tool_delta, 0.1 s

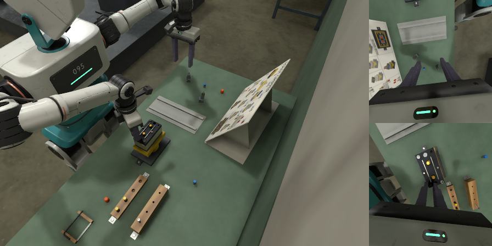R -184 740 500, 0 100 0, 49 0 -87, 17. L -2 654 843, 0 100 0, -86 0 50, 65. Base. Camera 882, 0 80 60, 100 -1 0

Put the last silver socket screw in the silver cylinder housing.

R500500497500500500507 L500500500 B500500500
